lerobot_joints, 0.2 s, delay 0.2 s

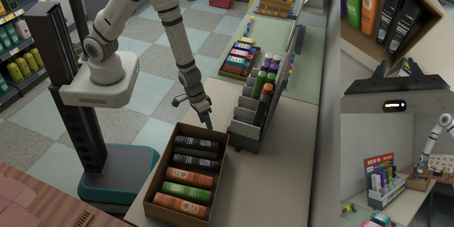R joints 23 33 127 32 -3 99, 519 -201 155, 35 -18 -92, -39 86 -32, 60. Torso joints 608. Base. Camera 456 -936 937, -8 70 -71, 99 11 -1
{"j1.pos": 22.8, "j2.pos": 32.8, "j3.pos": 126.8, "j4.pos": 31.6, "j5.pos": -3.4, "j6.pos": 98.7, "grip.pos": 55, "t1.pos": 608.3, "forward.pos": 0.0, "left.pos": 0.0, "turn_left.pos": 0.0}

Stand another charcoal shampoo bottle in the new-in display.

{"j1.pos": 28.3, "j2.pos": 33.1, "j3.pos": 123.8, "j4.pos": 30.8, "j5.pos": 8.2, "j6.pos": 110.5, "grip.pos": 55, "t1.pos": 608.3, "forward.pos": 0.2, "left.pos": 0.0, "turn_left.pos": 0.0}
